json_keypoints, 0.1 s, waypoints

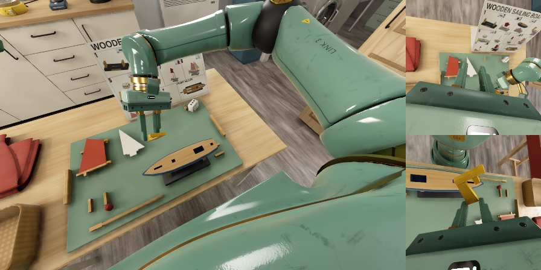R 419 13 161, -54 32 -78, -14 88 45, 26. L 537 186 383, 45 -22 -86, -21 -97 14, 26. Base. Camera 167 -31 488, 48 -24 -84, -44 -90 0
{"right": {"points": [484.1, -25.1, 254.1, 422.4, -7.3, 150.1, 416.1, 33.4, 171.1]}, "left": {"points": [482.7, 212.9, 487.2, 531.9, 163.8, 386.7, 541.4, 208.4, 380.2]}, "base": [0.0, 0.0, 0.000]}

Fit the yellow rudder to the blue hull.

{"right": {"points": [502.9, -71.9, 249.2, 413.9, -54.5, 169.9, 416.7, -35.1, 173.6]}, "left": {"points": [463.7, 143.2, 464.8, 484.9, 88.1, 357.8, 513.1, 124.4, 354.7]}, "base": [-0.6, 0.3, 0.000]}
